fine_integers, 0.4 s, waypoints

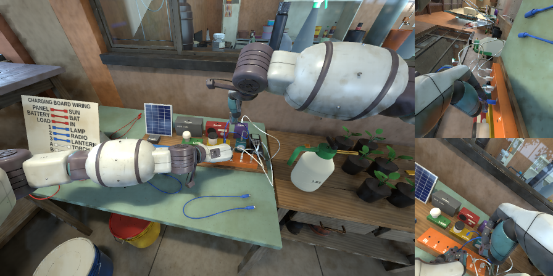R 721 -21 254, 0 0 -100, 100 1 0, 0, tips 24 48 134, 28 64 136, 9 55 80. L 712 10 82, 76 -6 -64, -14 96 -25, 0, tips 19 -48 152, 25 -68 155, 9 -56 79. Base. Camera 230 11 586, 75 10 -66, 14 -99 0
72145,-2081,25366,22081,22291,3,0,2412,4798,13351,2813,6445,13567,875,5532,7991,71224,1005,8227,-2904,22604,-2190,0,1923,-4799,15227,2451,-6809,15529,870,-5618,7855,0,0,0

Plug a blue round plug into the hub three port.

72142,-2071,25345,22083,22293,1,0,2484,5274,13106,2878,6060,13364,874,5514,8019,71215,1021,8212,-2900,22603,-2180,621,2131,-3650,15347,2254,-8101,15519,871,-5386,8927,12,-1,-1
